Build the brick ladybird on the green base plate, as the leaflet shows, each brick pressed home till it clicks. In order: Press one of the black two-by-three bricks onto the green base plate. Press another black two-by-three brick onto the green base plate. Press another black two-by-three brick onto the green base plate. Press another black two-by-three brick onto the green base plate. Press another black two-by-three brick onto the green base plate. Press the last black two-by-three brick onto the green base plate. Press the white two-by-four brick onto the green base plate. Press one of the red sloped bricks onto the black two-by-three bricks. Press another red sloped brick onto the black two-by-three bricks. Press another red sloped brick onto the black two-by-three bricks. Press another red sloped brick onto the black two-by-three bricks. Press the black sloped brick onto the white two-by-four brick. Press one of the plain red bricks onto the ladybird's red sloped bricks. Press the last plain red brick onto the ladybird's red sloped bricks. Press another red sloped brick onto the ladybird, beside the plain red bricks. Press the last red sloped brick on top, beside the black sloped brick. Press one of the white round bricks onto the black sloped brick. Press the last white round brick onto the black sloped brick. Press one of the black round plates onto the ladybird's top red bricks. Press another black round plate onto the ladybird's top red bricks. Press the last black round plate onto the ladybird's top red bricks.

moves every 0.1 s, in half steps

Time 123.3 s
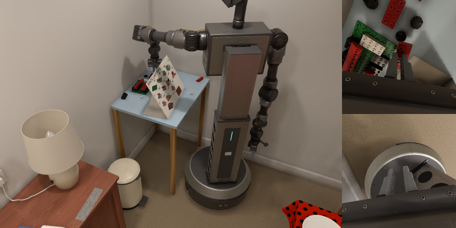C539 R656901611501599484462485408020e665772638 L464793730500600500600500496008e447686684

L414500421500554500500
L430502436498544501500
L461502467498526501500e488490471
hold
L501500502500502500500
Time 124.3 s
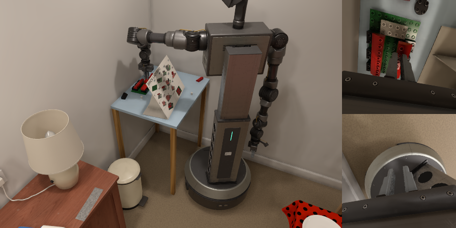C539 R656902611501599484462486408020e665772638 L450794717500600500594500465008e441684672

L503524500
L499522498
L497516497
L499508498
L502504499e499510496
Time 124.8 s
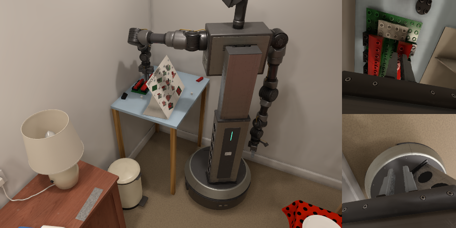C539 R656902611501599484462486408020e665772638 L450798717500600500594500465008e442687673

Le499510496
hold
hold
hold
L496500498
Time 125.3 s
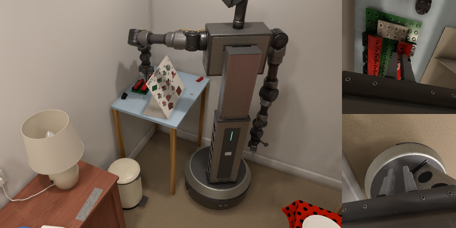C539 R656902611501599484462485408020e666772639 L450799717500600500594500465008e442688672

L496498498
L496500498
hold
L499504498
L502504499
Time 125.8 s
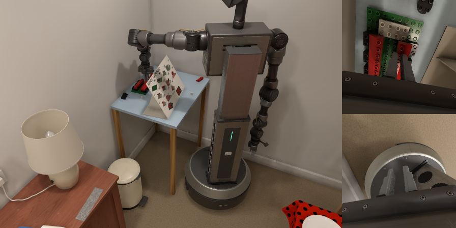C539 R656902611501599484462485408020e666772639 L449799717500600500594500465008e442688672

L502504499
L500506500
L500510500500502503500
L500516500501500504500
L500526500501500504500
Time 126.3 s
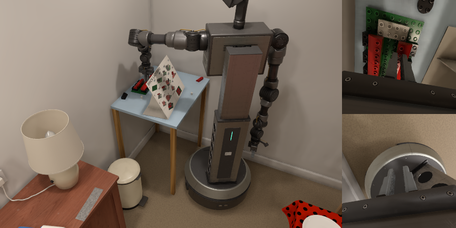C539 R656902611501599484462486408020e666772639 L450800717498600500594502465008e442689673

L500530500
L500528500
hold
hold
L500514500497502497500
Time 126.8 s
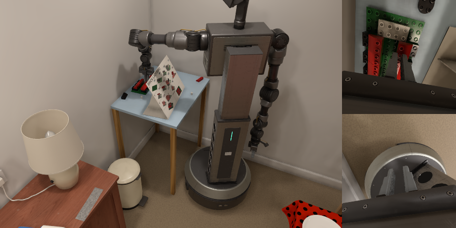C539 R656902611501599484462486408020e665772638 L450800717497600501594503465008e442689673

L500502500498502494510
L500500500498500494506
hold
hold
L502498499
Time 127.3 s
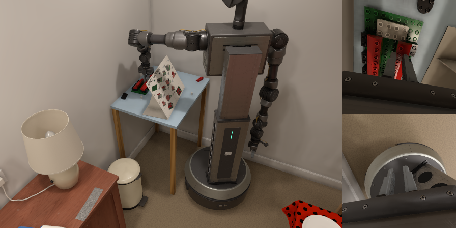C539 R656902611501599484462485409020e666773639 L450800717500600500594500465014e442689673

L500490500
L496482498500496500500
L481482484504476499500
L463486466511452498540
L445492447516430500540
